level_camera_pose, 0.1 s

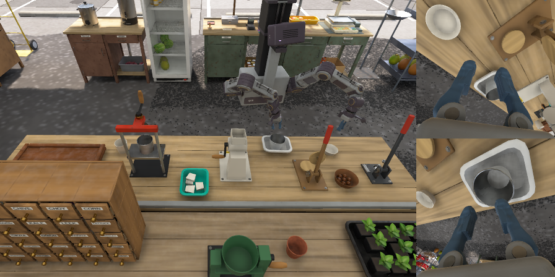R 459 1032 1209, 30 95 -6, -93 31 22, 26. L 826 967 1128, -17 98 -13, -74 -21 -63, 26. Base. Camera 1247, 1 69 73, 100 -1 0
R615758552530595494407531522026 L706742532483598487426479437026 B500500500

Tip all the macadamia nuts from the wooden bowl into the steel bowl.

R616754552529595491410531530026 L709751527483596479439473426026
